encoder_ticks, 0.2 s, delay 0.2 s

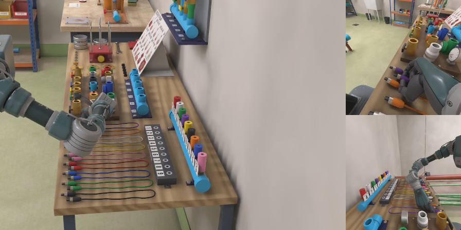R joints 62 20 -88 98 101 -56 -13, 324 152 1, -51 1 -86, 3 100 0, 1, tips 17 35 106, 18 58 109, 6 45 63, -10 42 56, -22 42 51. Torso joints 645. Base. Camera 369 -1564 915, 18 88 -44, 98 -18 5
2756,2275,1045,3160,3192,1415,1901,1,17,35,106,18,58,109,6,45,63,-10,42,56,-22,42,51,645,0,0,2048

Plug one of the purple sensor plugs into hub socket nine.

2845,2352,1049,3267,3139,1419,1938,0,20,52,96,22,39,96,6,46,62,-11,43,54,-22,43,50,646,0,0,2048
